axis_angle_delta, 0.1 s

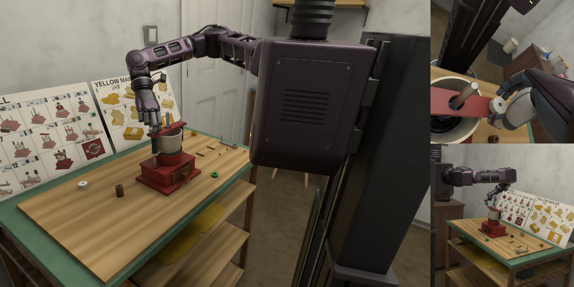R 427 -179 219, 0 1 -100, -65 76 1, 33, tips 13 16 105, 20 62 105, 5 62 106, -8 34 56, -18 33 50. Base. Camera 103 488 523, 17 -88 -43, -98 -22 5

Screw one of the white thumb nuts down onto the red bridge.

position: 0.0 0.0 0.0; rotation: -0.83 -0.05 -0.56 0.2; gripper: 2.3; thumb: 0.0 0.6 0.0; index: 0.0 -0.5 0.0; middle: 0.0 -0.6 0.0; ring: 0.0 0.0 0.0; little: 0.0 0.0 0.0
base: 0.0 0.0 0.0
